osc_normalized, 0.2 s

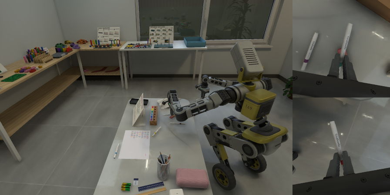R 500 -50 53, 0 0 -100, 100 2 0, 10. L 400 390 50, 1 0 -100, 96 -28 1, 10. Base. Camera -654 1092 919, 80 -35 -49, -42 -91 -4

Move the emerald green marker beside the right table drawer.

[0.000, 0.000, 0.000, 0.000, 0.000, 0.000, 1.00, -0.202, 0.252, 0.005, -0.011, 0.005, 0.211, 1.00, 0.000, 0.000, 0.000]
